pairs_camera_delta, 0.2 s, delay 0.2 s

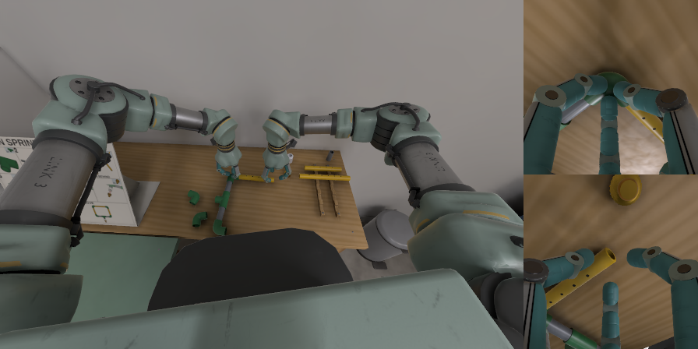R 49 3 690, 0 60 80, 22 78 -58, 38, tips 0 -27 146, 23 14 147, -23 13 147. L -120 -4 709, -1 60 80, 31 -76 57, 9, tips 0 12 145, 16 -4 146, -7 -6 145. Base. Head -7 53. Camera 601, 0 -60 -80

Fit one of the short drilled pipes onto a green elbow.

R: position x=+18 y=+3 z=+2 rotation rx=-0.4 ry=-4.0 rz=-5.5 grip=-17 thumb thumb_x=+0 thumb_y=+8 thumb_z=+0 index index_x=-8 index_y=-5 index_z=+0 middle middle_x=+8 middle_y=-5 middle_z=+0 | L: position x=+0 y=+8 z=+8 rotation rx=-0.4 ry=+0.1 rz=+0.0 grip=-9 thumb thumb_x=+0 thumb_y=-4 thumb_z=-2 index index_x=-9 index_y=+0 index_z=-4 middle middle_x=+5 middle_y=+6 middle_z=-3 | base forward=+0 left=+0 turn_left=+0.0 | head pan=-0.1 tilt=+0.0
